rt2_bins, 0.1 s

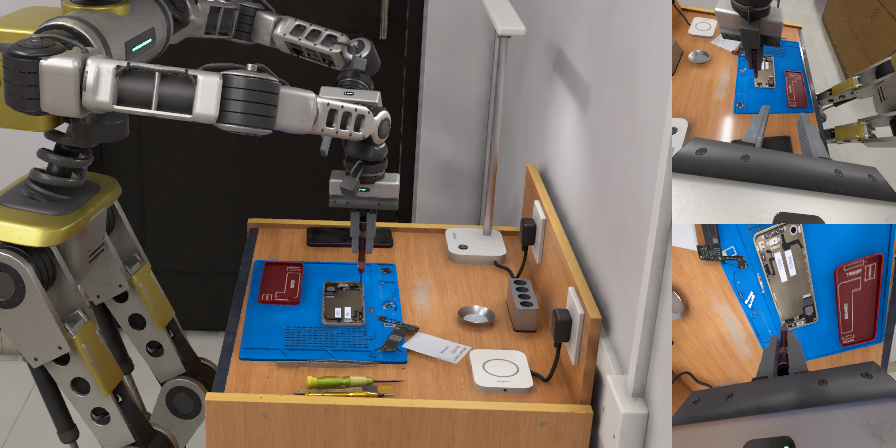R 466 54 86, 0 0 -100, -99 -16 0, 11. L 380 235 184, 0 -80 -60, -100 0 0, 40. Base. Camera 797 -1607 825, -20 90 -38, 97 23 3

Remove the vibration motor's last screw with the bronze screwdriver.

0 128 128 127 128 128 128 255 128 128 128 128 128 128 163 128 128 128
